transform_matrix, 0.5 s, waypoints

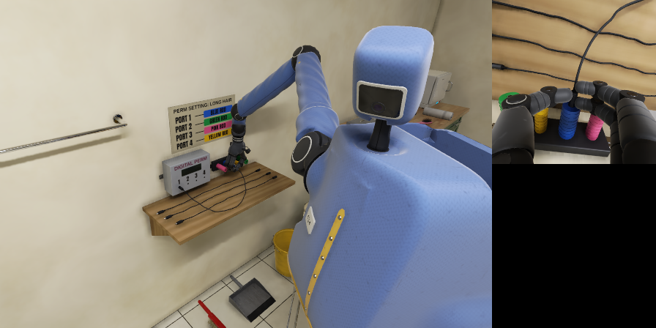R 216 -1005 962, 4 -4 -100, 75 66 0, 3, tips 0 -14 159, 15 11 159, -15 12 161. Base. Camera 418 520 1778, -15 -88 -45, -99 15 3
matrix: -0.657 0.753 0.036 0.216 0.752 0.658 -0.041 -1.005 -0.055 0.000 -0.998 0.962; gripper: 0.003; thumb: 0.000 -0.014 0.159; index: 0.015 0.011 0.159; middle: -0.015 0.012 0.161
base: 0.000 0.000 0.000

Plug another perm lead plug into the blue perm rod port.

matrix: -0.658 0.753 0.035 0.214 0.752 0.659 -0.039 -1.002 -0.053 0.000 -0.999 0.962; gripper: 0.023; thumb: 0.000 -0.023 0.160; index: 0.015 0.021 0.160; middle: -0.015 0.021 0.160
base: 0.000 0.000 -0.001
